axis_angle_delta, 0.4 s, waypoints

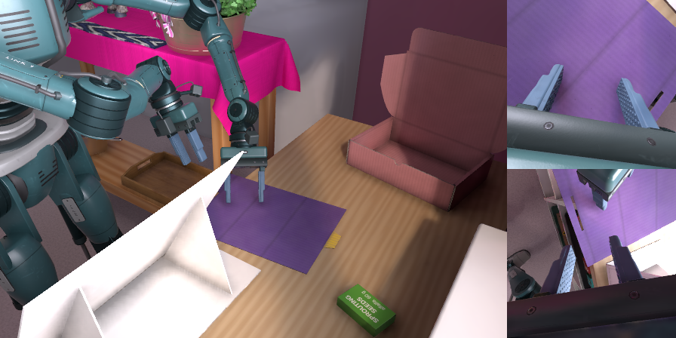R 362 112 119, 43 -11 -90, 87 -23 44, 44. L 481 128 17, 20 -59 -79, -95 -31 -1, 67. Base. Camera 750 -733 674, -23 81 -54, 96 28 0

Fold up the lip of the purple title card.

right position: -0.2 -0.6 0.1; rotation: -0.01 0.01 1.00 1.5
left position: -0.8 0.2 -1.0; rotation: 0.70 0.52 -0.49 1.0; gripper: 6.8
base: 0.0 0.0 0.0
